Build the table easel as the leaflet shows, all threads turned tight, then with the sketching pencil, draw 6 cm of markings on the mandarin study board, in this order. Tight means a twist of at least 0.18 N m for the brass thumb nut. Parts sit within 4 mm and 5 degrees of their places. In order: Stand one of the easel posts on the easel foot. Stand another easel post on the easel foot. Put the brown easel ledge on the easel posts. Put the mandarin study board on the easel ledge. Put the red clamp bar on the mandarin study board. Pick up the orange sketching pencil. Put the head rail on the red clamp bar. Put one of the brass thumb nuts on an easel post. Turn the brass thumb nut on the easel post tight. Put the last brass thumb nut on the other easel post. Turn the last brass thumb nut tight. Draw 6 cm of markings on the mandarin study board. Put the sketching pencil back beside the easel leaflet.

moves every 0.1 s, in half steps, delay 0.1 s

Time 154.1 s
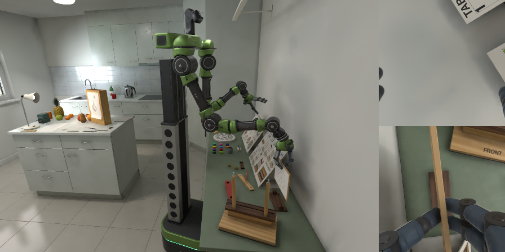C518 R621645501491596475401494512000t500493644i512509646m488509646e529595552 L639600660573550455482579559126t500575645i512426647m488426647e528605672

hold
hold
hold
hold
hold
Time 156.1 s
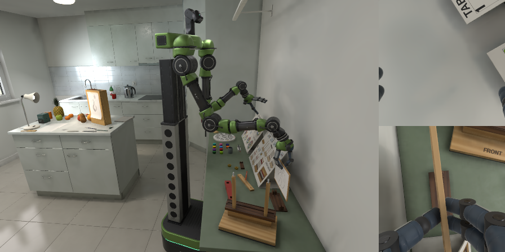C518 R621645501491596475401494512000t500493644i512509646m488509646e529595552 L639600660573550455482579559126t500575645i512426647m488426647e528605672

R492498500494486504500
R488498499488474507500
R484496499481462511500
R480496497477448515500
R478496495471438516500
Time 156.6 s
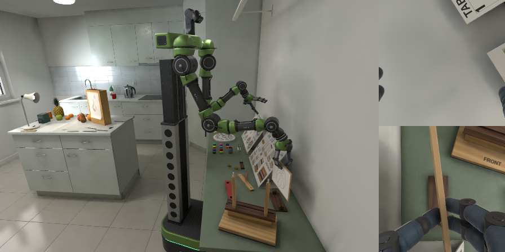C518 R619645501491594468400490501000t500493644i512509646m488509646e528596553 L639600660573550455482579559126t500575645i512426647m488426647e528605672

R476496495469430518500
R476494495469428520500
R476492493469426520500
R478492491469426520500
R479494489469424520500
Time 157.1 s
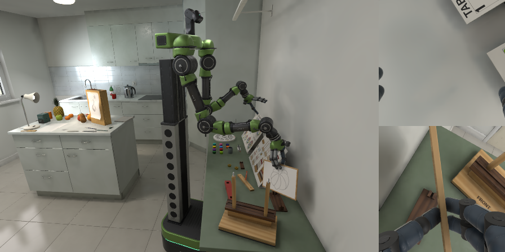C518 R615644499500584446413473458000t500493644i512509646m488509646e521599556 L639600661573550455482579559126t500575645i512426647m488426647e528605672

R479494489469424520500
R475494489471424522500
R475494489473424521500
R473494488473424523500
R473494486475424521500
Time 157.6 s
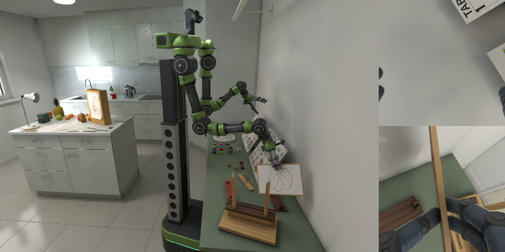C518 R611643496524572435456448427000t500493644i512509646m488509646e512602558 L639600661573550455482579559126t500575645i512426647m488426647e528605672

R471496484475422521500
R469494482477422521500
R467496482477422521500
R465494482479422521500
R465494478479422521500
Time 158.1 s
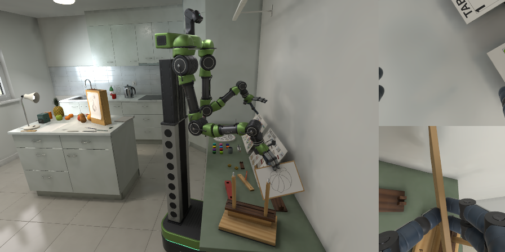C518 R606642493546567442502433425000t500493644i512509646m488509646e508603558 L639600660573550455482579559126t500575645i512426647m488426647e528605672

R463492474479422523500
R463494472481422523500
R464494470483422525500
R462494468485422525500
R462492466486422527500
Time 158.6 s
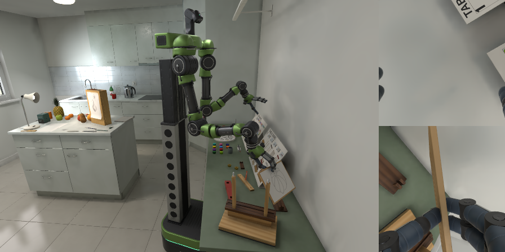C518 R599641488563569463549428450000t500493644i512509646m488509646e508603555 L638600660573550455482579559126t500575645i512426647m488426647e528605672

R460490464490422528500t500525486m500476486
R460488464492422530500
R458486462494422530500
R458484462494420530500
R456484464496420530500
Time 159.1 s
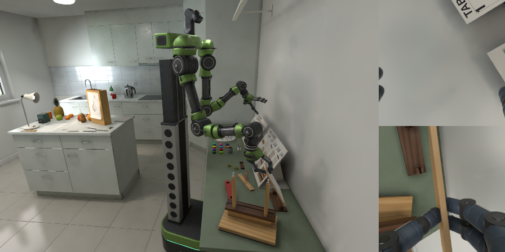C518 R591640481561579494579439492000t500493645i512509646m488509646e514599545 L639600660573550455482579559126t500575645i512426647m488426647e528605672

R456484466496422530500
R456486466498422532500
R456486466498422532500
R456488466498422532500
R456492466498422532500
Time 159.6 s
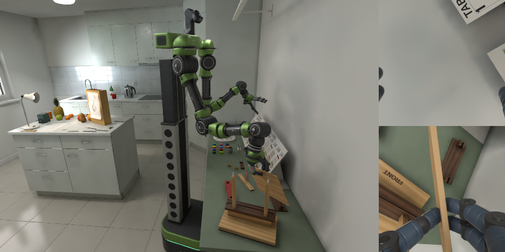C518 R581637473534591523579459545000t500493645i512509646m488509646e522592532 L638600660573550455482579559126t500575645i512426647m488426647e528605672

R454494465500424532500
R456496466500426532500
R458496468498432528500
R465496472499442524500
R471496478499456520500
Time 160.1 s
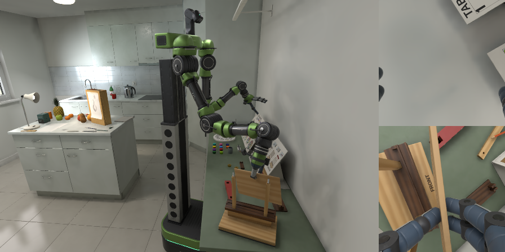C518 R573637466501595532556473578000t500493645i512509646m488509646e526588528 L638600660573550455482579559126t500575645i512426647m488426647e528605672

R481496485499470514500
R488498491500482508500
hold
hold
R498496502498500500500
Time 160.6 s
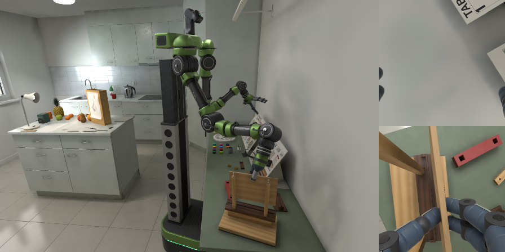C518 R568637463485594531540477589000t500493645i512509646m488509646e528587527 L638600660573550455482579559126t500575645i512426647m488426647e528605672

hold
hold
R498498504
hold
hold
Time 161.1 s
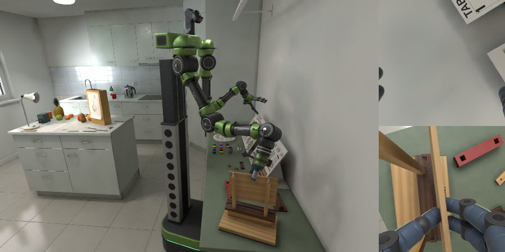C518 R568637462485594530540478589000t500493645i512509646m488509646e527587527 L638600660573550455482579559126t500575645i512426647m488426647e528605672

hold
hold
hold
hold
hold
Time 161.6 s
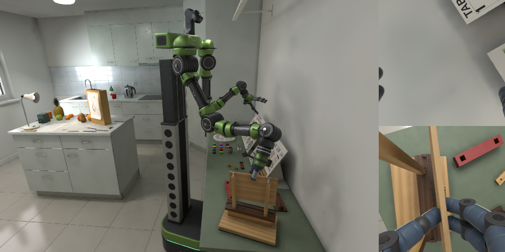C518 R568637463485594530540478589000t500493645i512509646m488509646e527587527 L638600660573550455482579559126t500575645i512426647m488426647e528605672

Rt500524486i500474485m500475485
hold
hold
R496500494502500502500
R493502488502502504500
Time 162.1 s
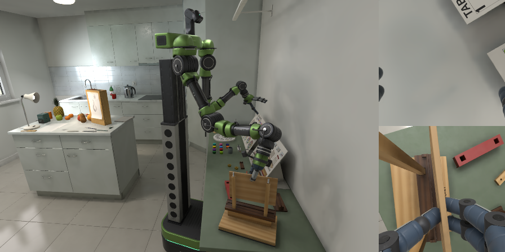C518 R568637463485594530540478589000t500492645i512509646m488509646e527587527 L638600660573550455482579559126t500575645i512426647m488426647e528605672

R487506475504502506500
R486510469504504506500
R484512465
R484514469
R487514475
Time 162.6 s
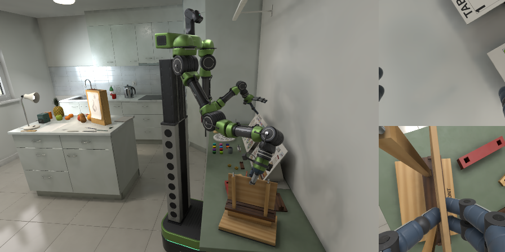C518 R566639457482593533542477588000t500492645i512509646m488509646e529583521 L639600660573550455482579559126t500575645i512426647m488426647e528605672

R489516483
R494518494
R498520500
R502518502
R504514502
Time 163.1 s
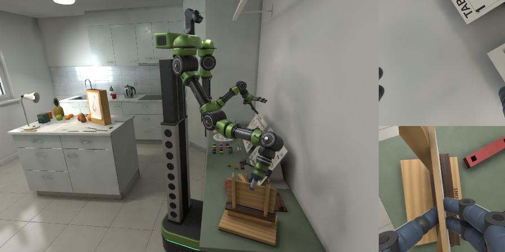C518 R565643454482593533542477588000t500492645i512508646m488509645e529581520 L638600660573550455482579559126t500575645i512426647m488426647e528605672

R506508500
hold
R502502500498500500500
R498502502498502498500
R494504506496502496500
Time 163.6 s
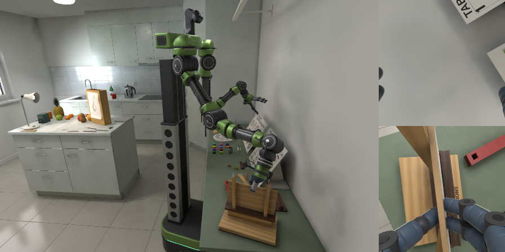C518 R566645454482593532542478588000t500492645i512508646m488509645e530581519 L638600660573550455482579559126t500575645i512426647m488426647e528605672

R492504506496502494500
R490506507
R492504506
hold
R496502504
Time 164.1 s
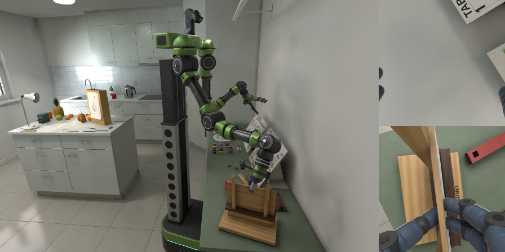C518 R565647455485594531542478588000t500492645i512508646m488509645e528583521 L638600660573550455482579559126t500575645i512426647m488426647e528605672

hold
hold
hold
hold
hold
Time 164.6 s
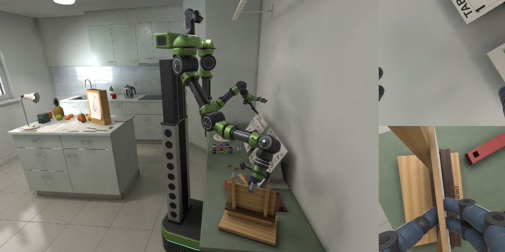C518 R564647455485594531542478588000t500492645i512508646m488509645e528584522 L638600660573550455482579559126t500575645i512426647m488426647e528605672

hold
Rt500513494i500487494m500487494
Rt500501500i500499500m500499500
Rt500499500i500501500m500501500
Rt500498500i500503500m500503500
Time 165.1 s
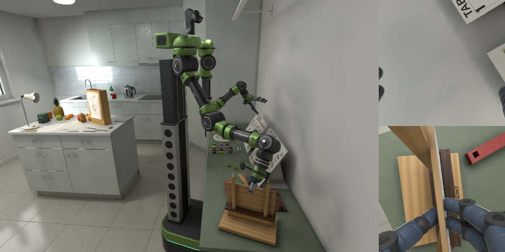C518 R564647455485594531542478588002t500491645i512509646m488510646e528583522 L638600660573550455482579559126t500575645i512426647m488426647e528605672

Rt500497499i500503499m500503499
R498500502500500498500t500491500i500508500m500508500
Rt500489500i500509500m500510500
Rt500492501i500507501m500507501
Rm500503501
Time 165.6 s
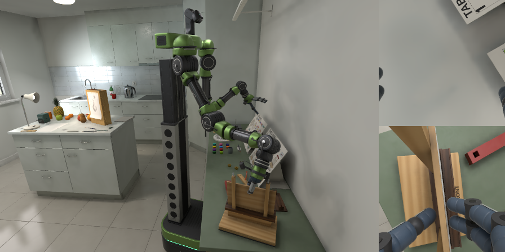C518 R564647455485594531542477588019t500481645i512517646m488518646e527584522 L638600660573550455482579559126t500575645i512426647m488426647e528605672

Rt500499500
R498490500i500501500
R496480498
R494462494
R492446492
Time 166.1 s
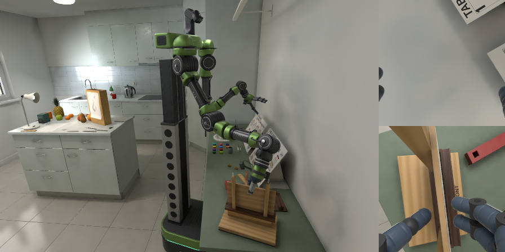C518 R564645455486594531542477588023t500479645i512520646m488520647e527584522 L638600660573550455482579559126t500575645i512426647m488426647e528605672

R493434490
R493432490
R494442492
R494464496
hold
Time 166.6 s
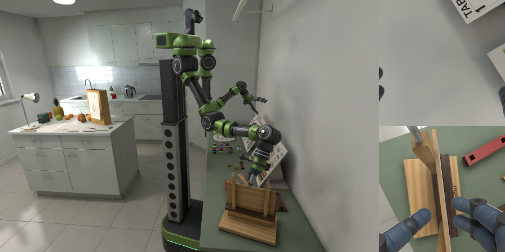C518 R563634452486594531542478588023t500479645i512520646m488520647e527583520 L638600660573550455482579559126t500575645i512426647m488426647e528605672

hold
hold
R500498502
hold
hold
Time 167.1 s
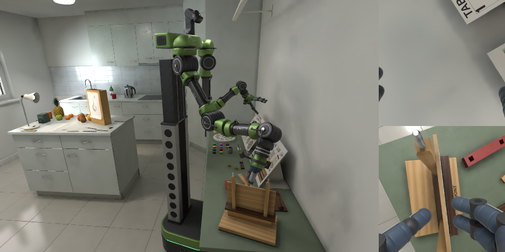C518 R563633452485594531542477588023t500479645i512520646m488520647e527582520 L638600660573550455482579559126t500575645i512426647m488426647e528605672

hold
hold
hold
hold
hold
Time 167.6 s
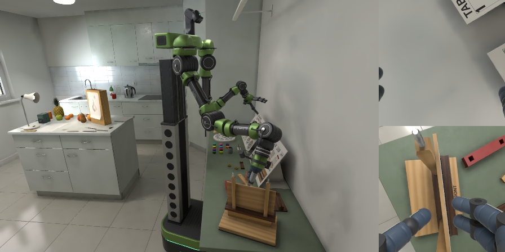C518 R563633452485594531542477588023t500479645i512520646m488520647e527582520 L638600660573550455482579559126t500575645i512426647m488426647e528605672

hold
hold
hold
hold
hold
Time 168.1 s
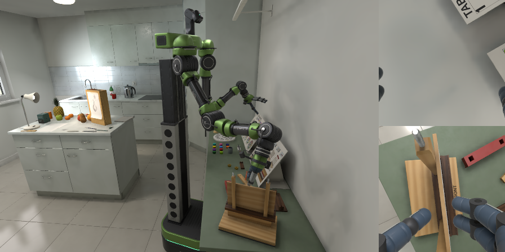C518 R563633452485594531542477588023t500479645i512520646m488520647e527582520 L638600660573550455482579559126t500575645i512426647m488426647e528605672

hold
hold
hold
hold
hold
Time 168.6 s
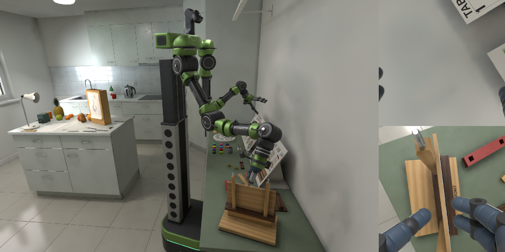C518 R563633452485594531542477588023t500479645i512520646m488520647e527582520 L638600660573550455482579559126t500575645i512426647m488426647e528605672

hold
hold
hold
hold
hold
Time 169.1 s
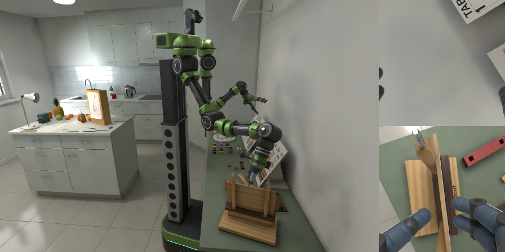C518 R563633452485594531542477588023t500479645i512520646m488520647e527582520 L638600660573550455482579559126t500575645i512426647m488426647e528605672

hold
hold
hold
hold
hold
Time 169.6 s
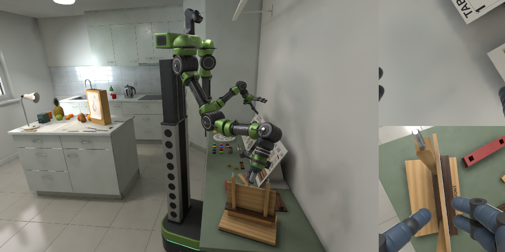C518 R563633452485594531542477588023t500479645i512520646m488520647e527582520 L638600660573550455482579559126t500575645i512426647m488426647e528605672

hold
hold
hold
hold
hold
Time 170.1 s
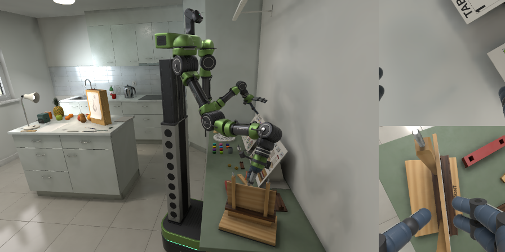C518 R563633452485594531542477588023t500479645i512520646m488520647e527582520 L638600660573550455482579559126t500575645i512426647m488426647e528605672

hold
hold
hold
hold
hold
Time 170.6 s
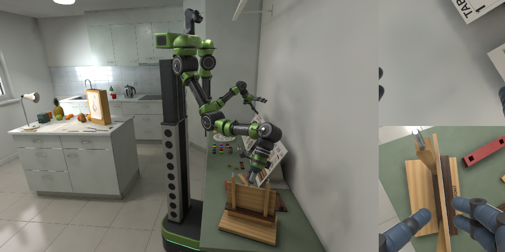C518 R563633452485594531542477588023t500479645i512520646m488520647e527582520 L638600660573550455482579559126t500575645i512426647m488426647e528605672

hold
hold
hold
hold
hold
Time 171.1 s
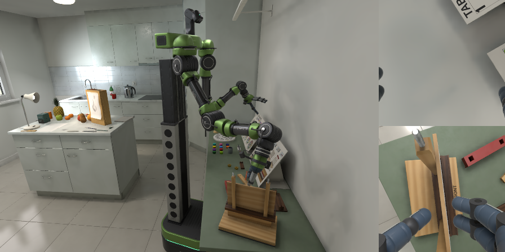C518 R563633452485594531542477588023t500479645i512520646m488520647e527582520 L638600660573550455482579559126t500575645i512426647m488426647e528605672

hold
hold
hold
hold
hold
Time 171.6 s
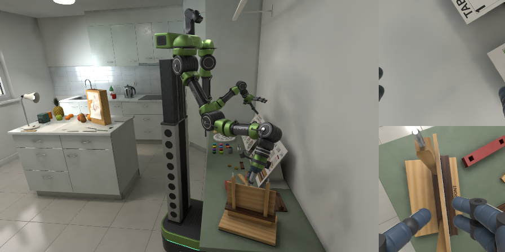C518 R563633452485594531542477588023t500479645i512520646m488520647e527582520 L638600660573550455482579559126t500575645i512426647m488426647e528605672

hold
hold
hold
hold
hold
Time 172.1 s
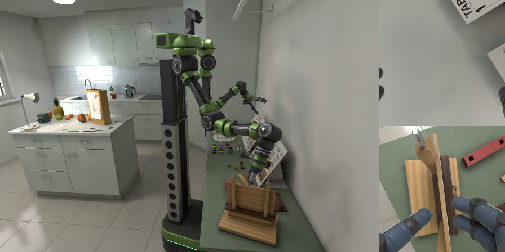C518 R563633452485594531542477588023t500479645i512520646m488520647e527582520 L638600660573550455482579559126t500575645i512426647m488426647e528605672

hold
hold
hold
hold
Rt500499500i500501500m500501500
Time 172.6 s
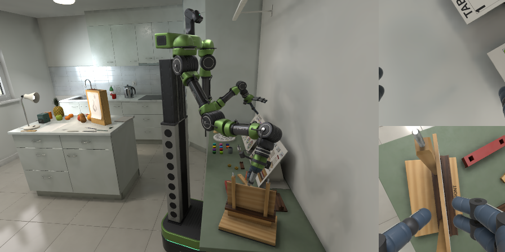C518 R563633452485594531542477588023t500479645i512520646m488520647e527582520 L638600660573550455482579559126t500575645i512426647m488426647e528605672

R499496510494504498500t500490500i500509500m500509500
R503494522488510495500t500485500i500514500m500515500
R504494542478518491500i500513500m500513500
R505494562471524484500
R501504584461534478500
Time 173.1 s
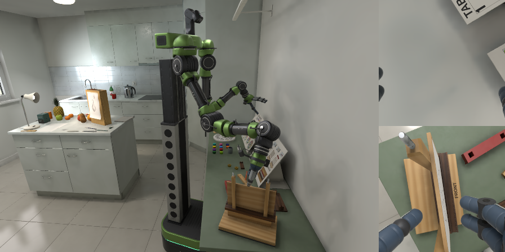C518 R564632455490596525547483586049t500466645i512532647m488533647e524588527 L638600660573550455482579559126t500575645i512426647m488426647e528605672

R500516600456542471500
R496538610454550469500
R492558614456552467500
R486582613462554468500
R482598613468552468500
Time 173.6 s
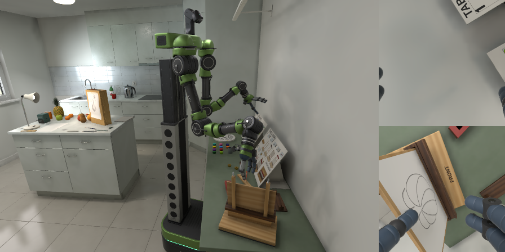C518 R565637473511599496568496573053t500464645i512534646m488534647e512601548 L638600661573550455482579559126t500575645i512426647m488426647e528605672

R478608613477552473500
R476612615483552475500
R474614615491552481500
R473614617495552486500
R474612615499552490500
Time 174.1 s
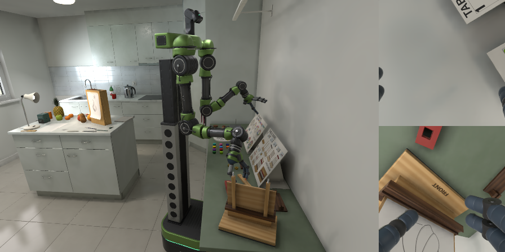C518 R561659496523593472589491544053t500464645i512534646m488534647e493605568 L638600661573550455482579559126t500575645i512426647m488426647e528605672

R474608613498550494500
R476596601500544496500
R481582587500538498500
R484562567502530500500
R489542547502520500500
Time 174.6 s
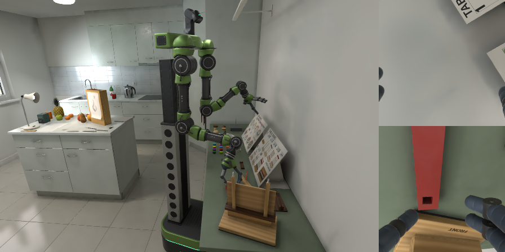C518 R556681518516592463598488512053t500464645i512534646m488534647e487605571 L639600661573550455482579559126t500575645i512426647m488426647e528605672

R492522528502512500500
hold
hold
hold
hold
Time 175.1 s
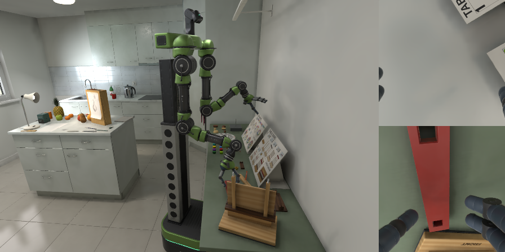C518 R555686524512592462599488503053t500464645i512534646m488534647e488605570 L639600661573550455482579559126t500575645i512426647m488426647e528605672

hold
hold
R500500500
hold
R500500500
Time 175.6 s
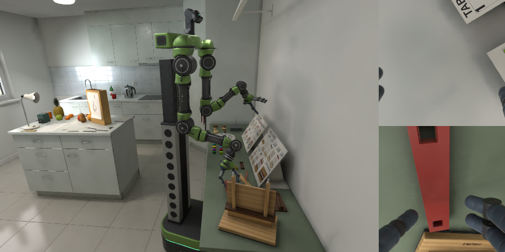C518 R555686524512592462599488503053t500464645i512534646m488534647e488605570 L639600661573550455482579559126t500575645i512426647m488426647e528605672

hold
hold
hold
hold
hold
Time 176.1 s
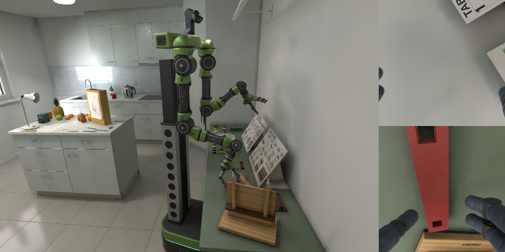C518 R555686524512592462599488503053t500464645i512534646m488534647e488605570 L639600661573550455482579559126t500575645i512426647m488426647e528605672

hold
hold
hold
R498512500498502508500
R496528500493506516500
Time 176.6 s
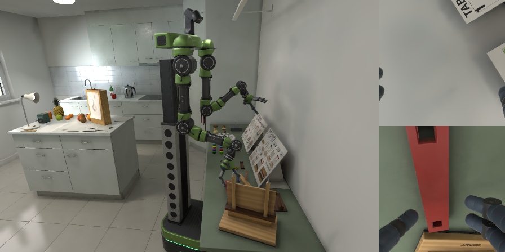C518 R555686524512592462599488503053t500464645i512534646m488534647e488605570 L639600661573550455482579559126t500575645i512426647m488426647e528605672

R498546502491508520500
R498556502493508518500
R496550502495506512500
R496538502
R496522502500500502500
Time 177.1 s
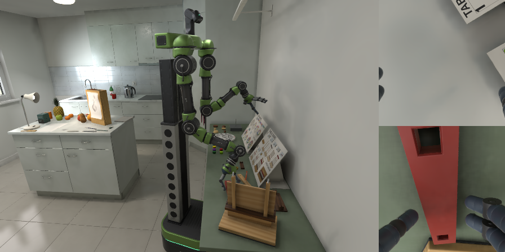C518 R555695524501591458600499498053t500464645i512534646m488534647e498605567 L639601660573551455482579559126t500575645i512426647m488426647e528605672

hold
hold
hold
hold
hold
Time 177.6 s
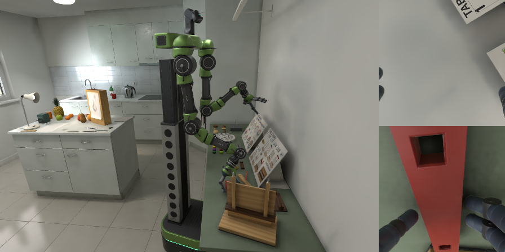C518 R555698524500591458600500498053t500464645i512534646m488534647e500605567 L638600661573550455482579559126t500575645i512426647m488426647e528605672

hold
hold
Rt500505500i500495500m500495500
hold
Rt500505500i500495500m500495500
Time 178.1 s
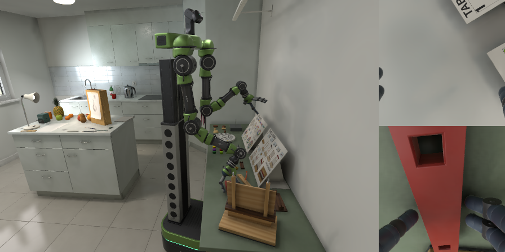C518 R555698524500591458600500498049t500466645i512533647m488533647e500605567 L639600661573550455482579559126t500575645i512426647m488426647e528605672

Rt500505500i500495500m500495500
Rt500505500i500495500m500495500
Rt500505500i500495500m500495500
Rt500505500i500495500m500495500
Rt500502499i500498499m500497499
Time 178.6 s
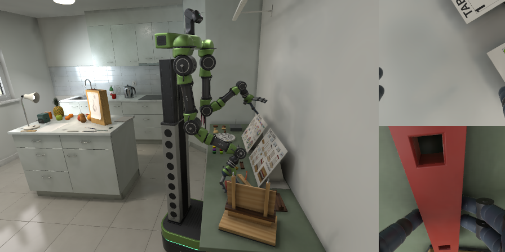C518 R555698524500591458600500498037t500472646i512526647m488526647e500605567 L639600661573550455482579559126t500575645i512426647m488426647e528605672

Rt500515496i500489497m500488497
Rt500526489i500480493m500480493
R498496500t500531486i500476492m500475491
R498488500i500476491
R498472500500500498500t500529487i500474491m500474490
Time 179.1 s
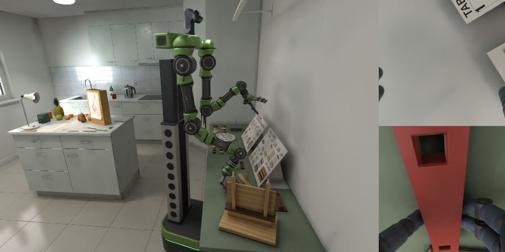C518 R555698524500591458600500498032t500476644i512525646m488525647e499605567 L639600661573550455482579559126t500575645i512426647m488426647e528605672

R498446500502496492500
R496428500505494486500
R494424500507492482500
R494436500505494484500
R496460500
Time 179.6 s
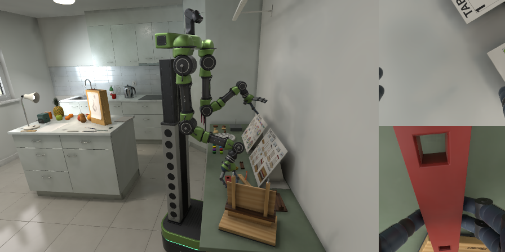C518 R554686524508592461600492501032t500476644i512525646m488525647e489605570 L639600661573550455482579559126t500575645i512426647m488426647e528605672

R498482500500498494500
R500494500500498498500
hold
hold
hold
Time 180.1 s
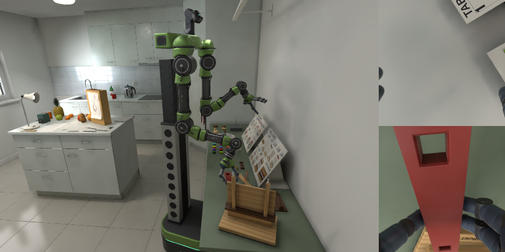C518 R555683524511592462599489503032t500476644i512525646m488525647e487605571 L639601660573550455482579559126t500575645i512426647m488426647e528605672

hold
hold
hold
hold
hold
